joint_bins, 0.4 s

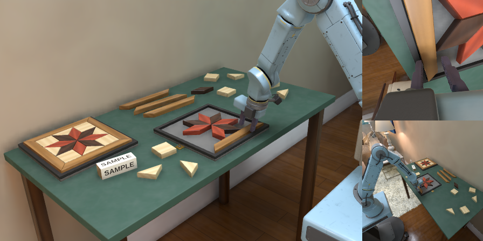R joints 0 32 -5 122 5 17 -107, 521 -37 38, 21 -3 -98, 98 1 21, 35. Torso joints 462. Base. Camera -182 957 659, 65 -62 -44, -70 -71 -4

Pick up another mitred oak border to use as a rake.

126 137 128 94 125 135 133 125 128 128 128 128
